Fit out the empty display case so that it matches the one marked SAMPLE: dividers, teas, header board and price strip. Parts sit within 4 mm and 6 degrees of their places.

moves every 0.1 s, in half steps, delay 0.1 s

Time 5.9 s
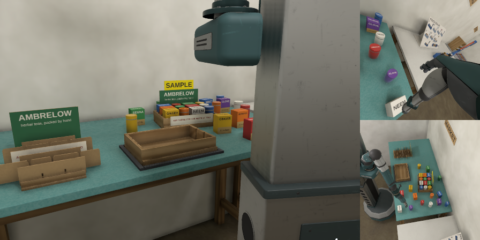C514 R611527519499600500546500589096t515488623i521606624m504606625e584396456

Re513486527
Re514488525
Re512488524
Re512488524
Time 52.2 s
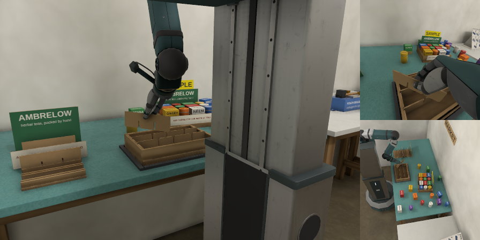C514 R472548454450585519528495596000t516541623i521556624m504556624e482427451

B503500492
B506500482
B510500471
R500500500 B514500462
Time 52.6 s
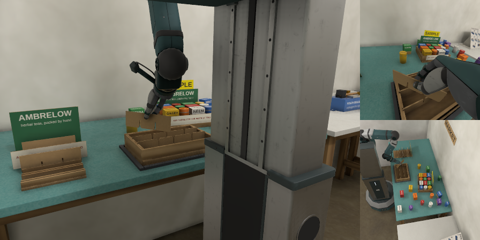C514 R473549454451585520530495595000t516541623i521556624m504556624e482427452

B518499453
B520499445
R500500500 B523499438
B525498433
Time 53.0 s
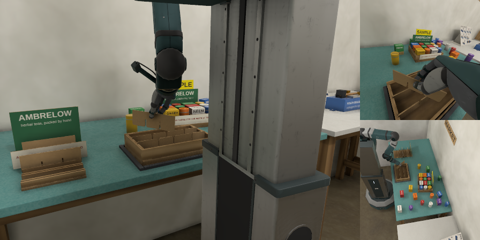C514 R477549457454585526543495590000t516541623i521556624m504556624e486427453

B527498426
R500500500 B528498422
B530498420
R502500501500500500500 B531497417
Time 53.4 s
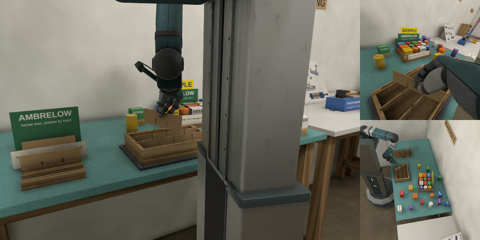C514 R484549460460585535560495579000t516541623i521556624m504556624e493427454

B531497416
B531497417
B531497419
B530498421
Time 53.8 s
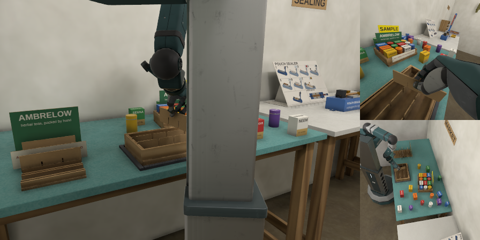C514 R494549461470585544578495562000t516541623i521556624m504556624e500427453

B528498425
B526498429
B524498433
B522498441
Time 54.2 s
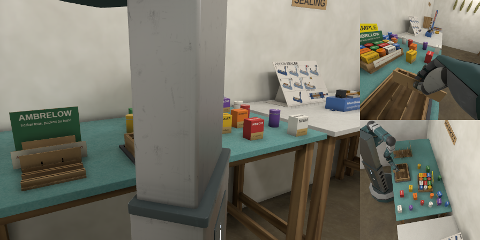C514 R502549460481585549590495543000t516541623i521556624m504556624e507427451

B519498449
B516499457
B513499466
R500500500 B510499474
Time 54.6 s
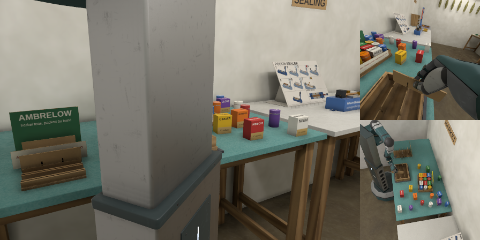C514 R508549458489585552596495528000t516541623i521556624m504556624e511427448

B506499483
hold
R499498498
hold
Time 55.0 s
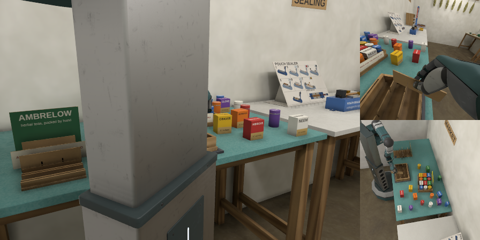C514 R509549458492585552597495523000t516541623i521556624m504556624e512427448

R500500500
hold
hold
hold
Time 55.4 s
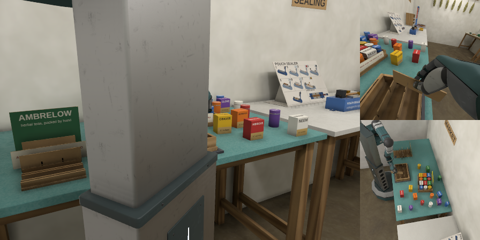C514 R509549457491585552597495523000t516541623i521556624m504556624e512427448

R483500506500494500500 B500500500
R462502512499488498500
R441502520499480498500
R427502527501474497500
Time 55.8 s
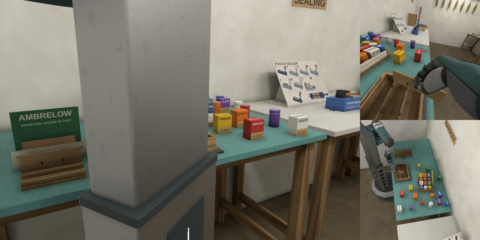C514 R506549458490585552596495527000t516541623i521556624m504556624e510428450

R425502528501472497500
R432506523501476497500
R458518514500484500500
R483530506500494500500
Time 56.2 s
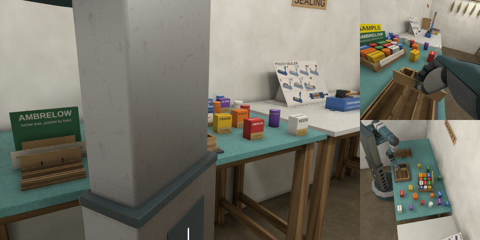C514 R491549463482585549589493544000t516541623i521556624m504556624e498431458

R496524501
hold
hold
R500500500
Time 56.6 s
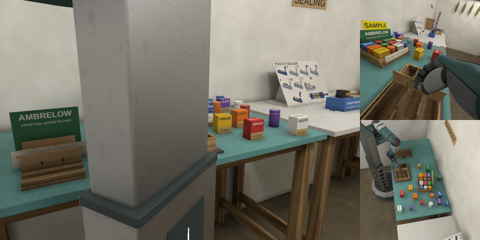C514 R489554464481585549588493547000t516541623i521556624m504556624e496435460

hold
R501504502
R498508501
R498514501
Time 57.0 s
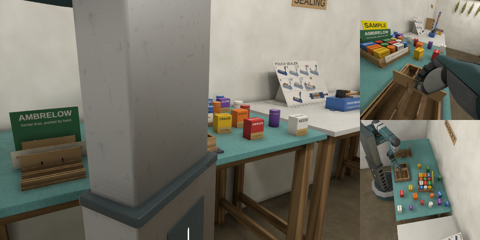C514 R489554464481585549588493547000t516541623i521556624m504556624e496435460

R500516500
R500516500
R500516500
R501510497
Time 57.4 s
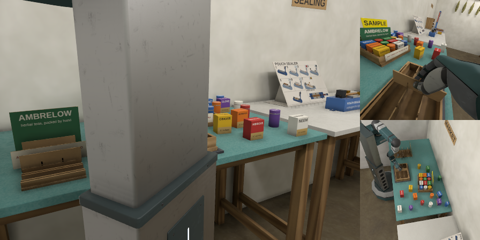C514 R489557464481585549588493547000t516541623i521556624m504556624e496439459

R503504497499500498500
R503504497
R500506500
R498510501
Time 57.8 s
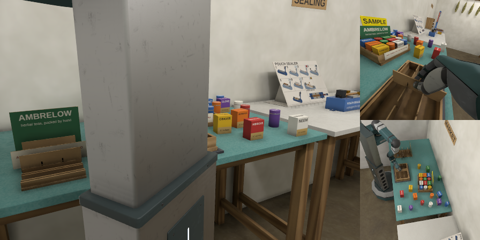C514 R489559464481585549588493547000t516541623i521556624m504556624e496440459

R497512503501500502500
R499510503
hold
R500500500
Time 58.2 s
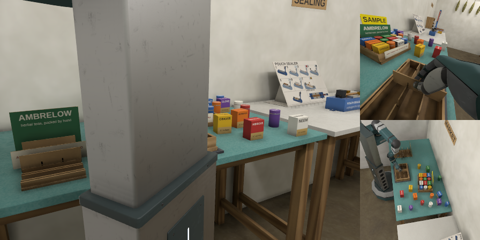C514 R489561464481585549588493547000t516541623i521556624m504556624e495442459

hold
R500502500
R500516500502500499500
R500530500
R500534500
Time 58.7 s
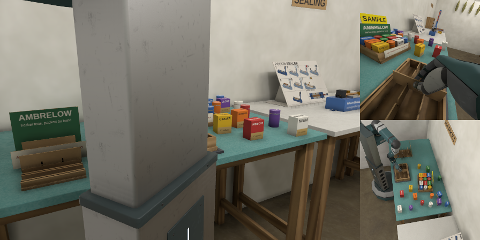C514 R489563464481585550588493547000t516541623i521556624m504556624e495444459

R500528500
R500516500
hold
hold
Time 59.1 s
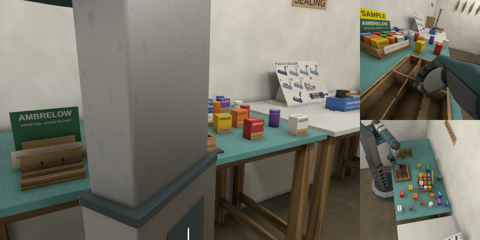C514 R489568464481585550588492547000t516541623i521556624m504556624e495449458

hold
Rt500502500i500499500
Rt501500500i500499500m500499500
Rt500498500i500502500m500502500
R500494500
